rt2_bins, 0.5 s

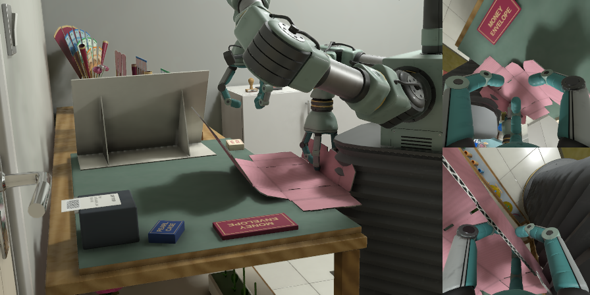R 316 26 33, 3 3 -100, -97 23 -3, 22, tips 0 -22 137, 6 3 139, -25 14 144. L 311 365 243, 0 0 -100, 82 57 0, 44, tips 0 30 133, 26 -15 133, -26 -15 132. Base. Camera -364 1387 439, 58 -78 -23, -81 -59 -4

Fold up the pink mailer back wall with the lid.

0 140 136 132 129 128 130 206 128 124 135 123 126 126 126 128 129 173 127 128 134 119 137 176 128 128 128 128 128 128 128 128 128 128 128 128
